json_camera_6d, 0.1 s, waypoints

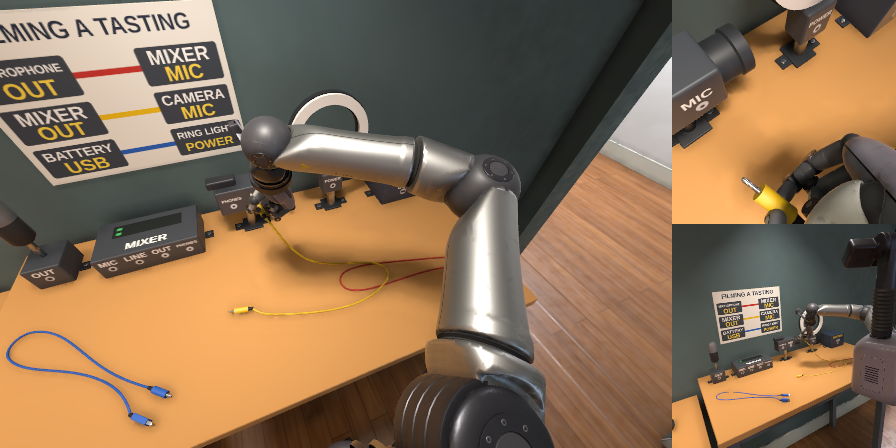R -151 -19 554, -66 55 52, 65 6 76, 0, tips 14 29 89, 16 47 91, 6 37 53, -9 36 48. Base. Head -38 46. Camera 549, 0 -70 -72
{"arm": {"position": [-0.151, -0.019, 0.554], "rotation": [-0.386, -0.834, 0.395, 0.649, 0.059, 0.758], "gripper": 0.000, "thumb": [0.014, 0.029, 0.089], "index": [0.016, 0.047, 0.091], "middle": [0.006, 0.037, 0.053], "ring": [-0.009, 0.036, 0.048]}, "base": [0.000, 0.000, 0.000], "head": [-0.668, 0.800]}

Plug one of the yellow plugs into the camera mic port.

{"arm": {"position": [-0.168, -0.011, 0.639], "rotation": [-0.200, -0.738, 0.644, 0.740, 0.317, 0.593], "gripper": 0.000, "thumb": [0.017, 0.046, 0.079], "index": [0.019, 0.031, 0.080], "middle": [0.006, 0.037, 0.053], "ring": [-0.009, 0.035, 0.048]}, "base": [0.000, 0.000, 0.000], "head": [-0.651, 0.798]}
